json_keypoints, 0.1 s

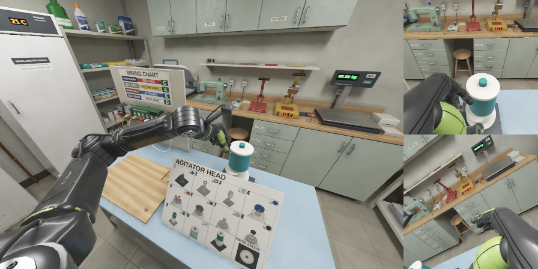R 442 -366 470, 40 83 -38, 90 -44 -4, 96, tips 15 -12 123, 21 106 124, 4 106 125, -13 107 122, -28 104 102. L 505 107 345, 18 -54 -82, -96 -28 -3, 20, tips 15 -22 124, 15 -71 125, 6 -43 74, -10 -40 66, -21 -39 60. Base. Camera 104 35 648, 77 35 -53, 41 -91 0
{"right": {"points": [394.1, -466.3, 516.0, 389.8, -340.4, 472.4, 493.6, -392.0, 467.7], "thumb": [15.0, -12.0, 123.1], "index": [21.1, 105.6, 124.2], "middle": [4.0, 106.3, 125.3], "ring": [-12.5, 106.7, 121.6], "little": [-28.1, 104.4, 102.2]}, "left": {"points": [484.0, 171.9, 444.4, 486.0, 101.8, 345.0, 524.4, 112.9, 346.0], "thumb": [15.0, -22.4, 123.9], "index": [14.9, -71.3, 125.4], "middle": [6.5, -43.4, 74.4], "ring": [-10.1, -40.2, 65.8], "little": [-21.0, -38.8, 59.9]}, "base": [0.0, 0.0, 0.000]}

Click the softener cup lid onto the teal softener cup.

{"done": true}
